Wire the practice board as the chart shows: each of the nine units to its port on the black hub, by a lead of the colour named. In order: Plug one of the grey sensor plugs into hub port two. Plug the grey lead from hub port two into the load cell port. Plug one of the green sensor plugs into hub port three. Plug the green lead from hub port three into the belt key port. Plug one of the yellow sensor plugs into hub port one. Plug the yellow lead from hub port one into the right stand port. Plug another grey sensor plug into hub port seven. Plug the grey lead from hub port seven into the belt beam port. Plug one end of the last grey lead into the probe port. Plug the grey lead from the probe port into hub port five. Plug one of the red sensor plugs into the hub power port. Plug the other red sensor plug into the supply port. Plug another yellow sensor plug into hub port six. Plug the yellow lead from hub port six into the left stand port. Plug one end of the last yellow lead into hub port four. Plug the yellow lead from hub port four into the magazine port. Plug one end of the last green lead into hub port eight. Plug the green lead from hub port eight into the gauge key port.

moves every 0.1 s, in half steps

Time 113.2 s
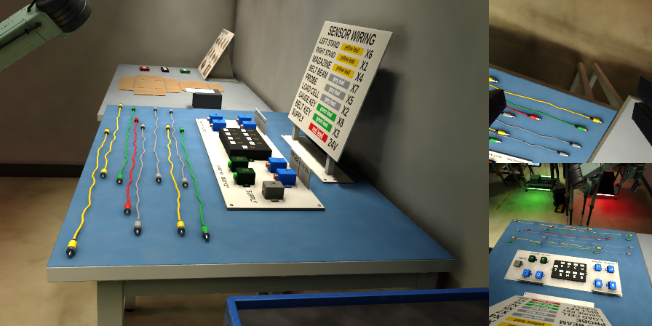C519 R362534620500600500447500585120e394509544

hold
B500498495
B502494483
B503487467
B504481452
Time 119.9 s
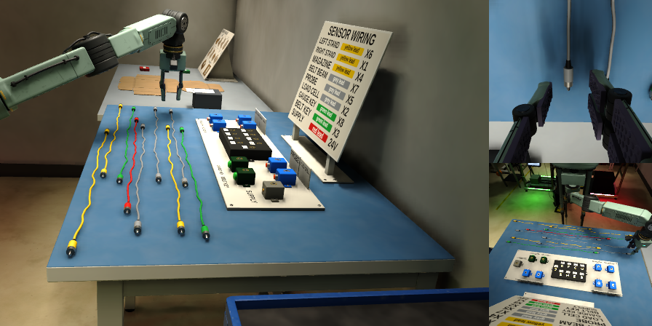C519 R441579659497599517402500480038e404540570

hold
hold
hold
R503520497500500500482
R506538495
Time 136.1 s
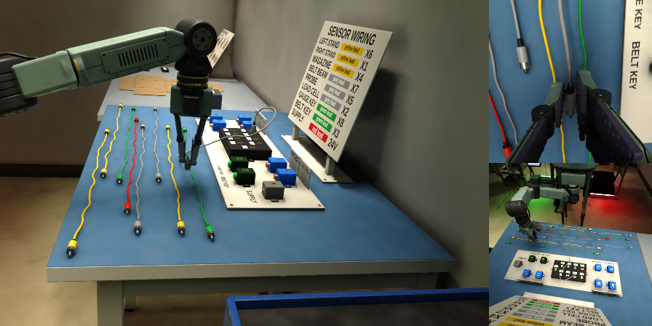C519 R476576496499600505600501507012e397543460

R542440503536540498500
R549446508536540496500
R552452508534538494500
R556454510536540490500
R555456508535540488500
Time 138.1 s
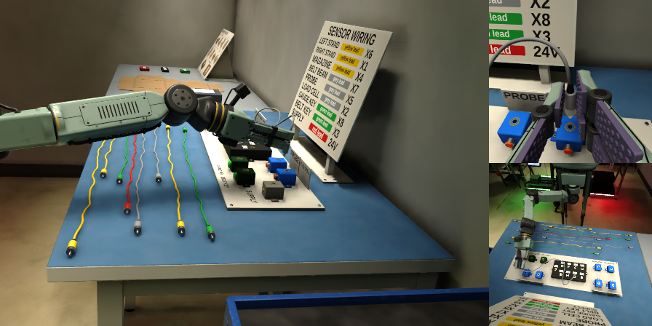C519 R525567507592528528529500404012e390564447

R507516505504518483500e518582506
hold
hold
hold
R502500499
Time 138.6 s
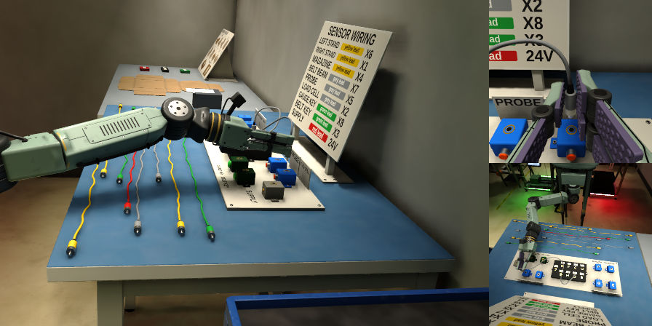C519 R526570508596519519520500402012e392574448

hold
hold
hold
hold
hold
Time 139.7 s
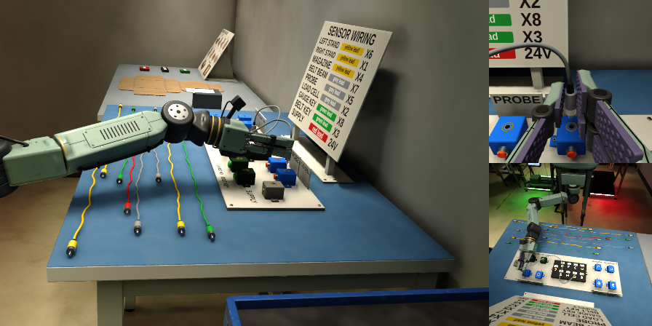C519 R527572508596518519519501402012e392576448

R500524500500502500500
R500520500
R500518500
R500516500
R500518500
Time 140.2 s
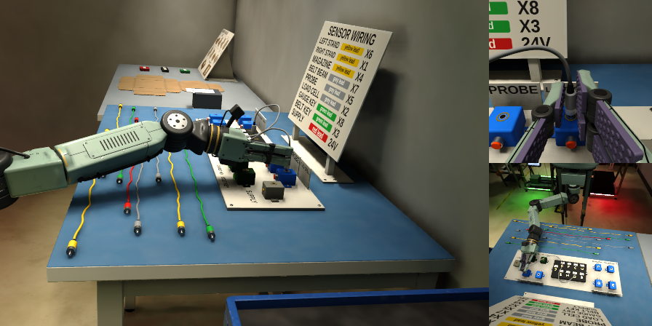C519 R527577508597518518518501402012e392582449

R500522500500500503500
R503526500e499498498
R503524500e499498498
Re499496498
hold
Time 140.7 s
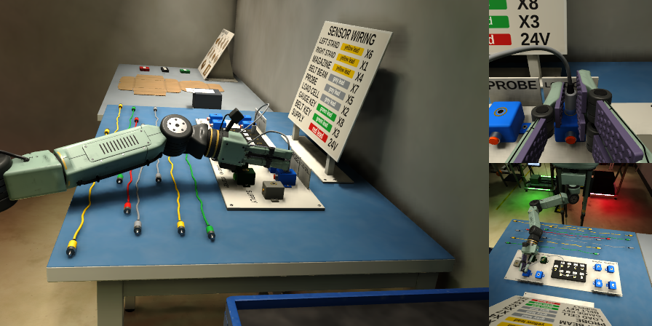C519 R527579508597517518518501402012e392583448

hold
hold
R501506502
R501498502500500503500
R500496500
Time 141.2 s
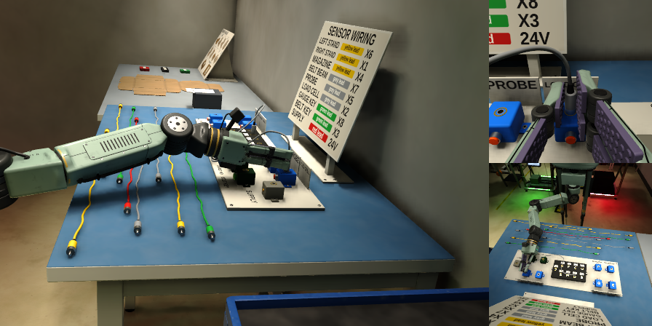C519 R527579508597519518518501402012e392582448

hold
hold
R500496500502500499510
R500496500502500499508
hold
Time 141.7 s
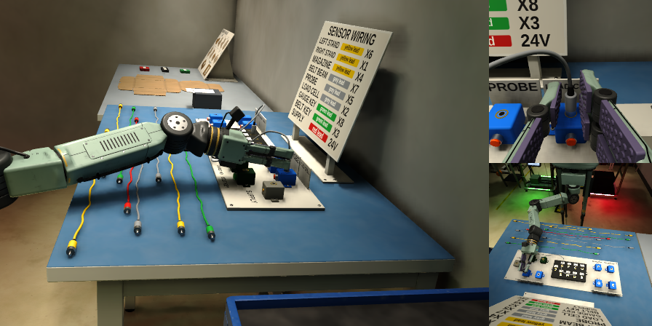C519 R527578508597518518518501402020e392581448

hold
R490500498498500501500
R475494495498502504500
R454484492498510510500
R436474490497518518500e479452481
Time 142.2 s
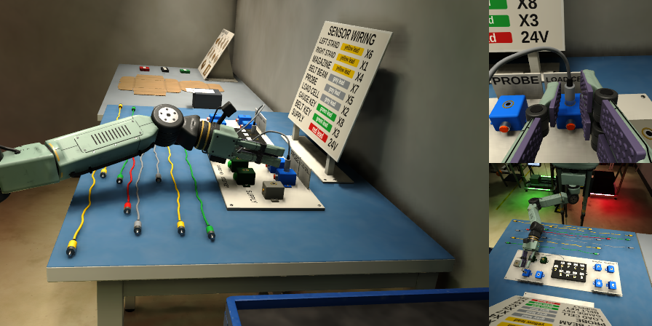C519 R519576506596523513513501401020e389579446

R421456489498526525500e481420487
R411438489499532533500e489394499
R407436512500536537500e507384520
R410450551501538538500e535384549
R424472587504538539500e561396580
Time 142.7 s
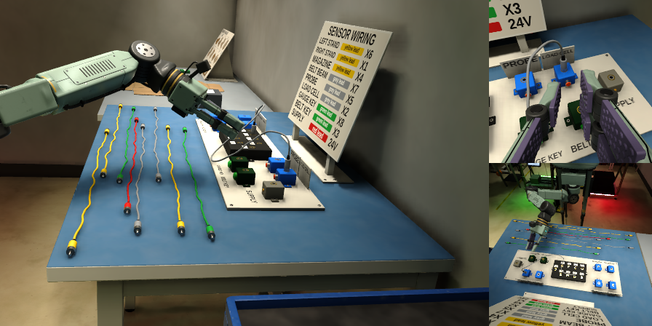C519 R498563509587548488486502401020e389554448

R435482606507538539500
R442492616509538538500
R447498617511538538500
R453502620514538535500
R456504617516538534500
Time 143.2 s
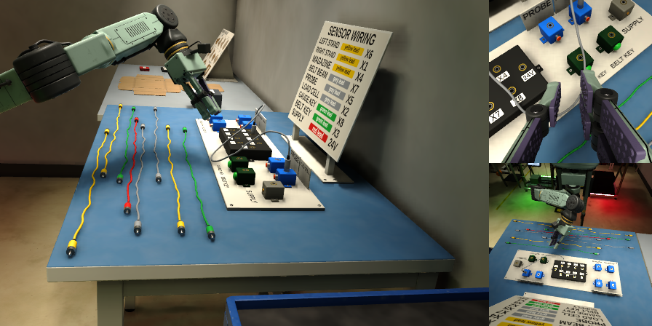C519 R484561539559575470453501412020e409538479

R457508616517536532500
R457510619522536531500
R459512617525538529500
R462514612525536526500e515494600
R462516612527536525500e507494591
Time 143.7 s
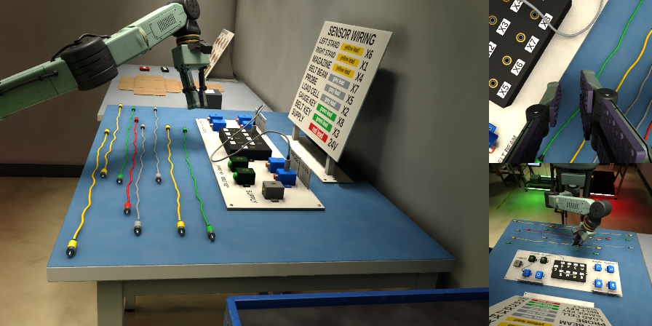C519 R473564570525593473426500433020e419537510

R460516613528536521500e507508581
R459524609530536519500
R461532605531536518500
R467544587534536515500
R479558558536536514500
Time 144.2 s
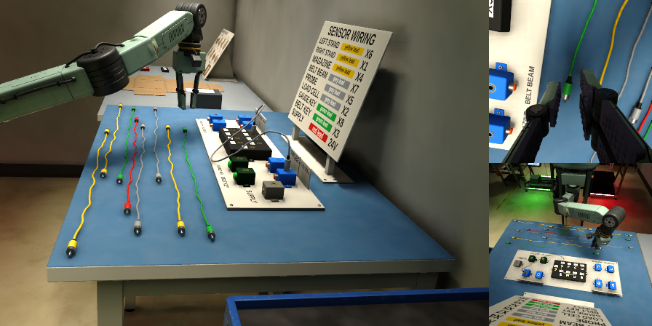C519 R462573600500600498406500465020e422542527

R491558526533532511500e515536444
R498548507528526508500e509524437
R500530497520518504500e505518448
R502514496510508502500
hold
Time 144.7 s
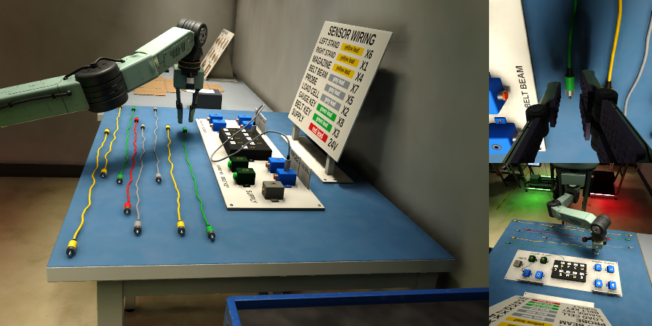C519 R461582602496599516402499482020e424549515

hold
hold
R502516499
R502530499502498499500
R502536499
R502532499
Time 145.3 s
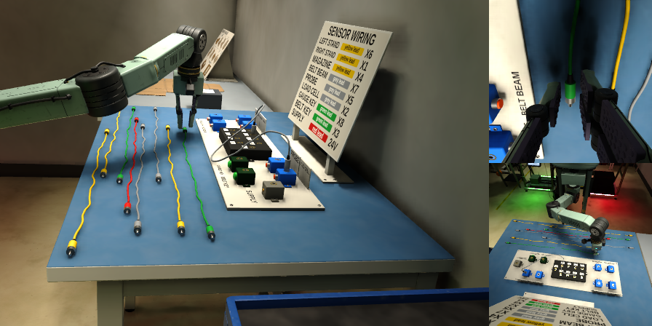C519 R461587601497599517402500481020e425552513

R500524500
R500516500
R500508500
hold
hold
R500500500500500500480
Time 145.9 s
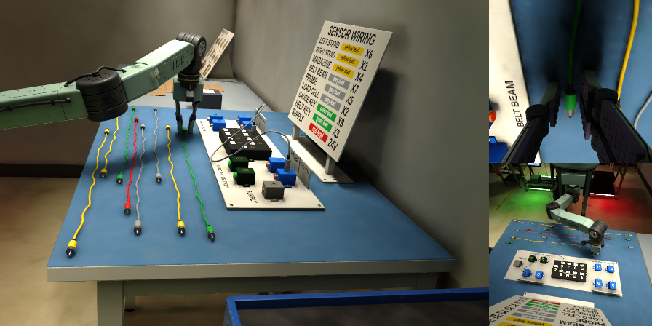C519 R461591601497599517402500481020e425553513

hold
hold
hold
hold
hold
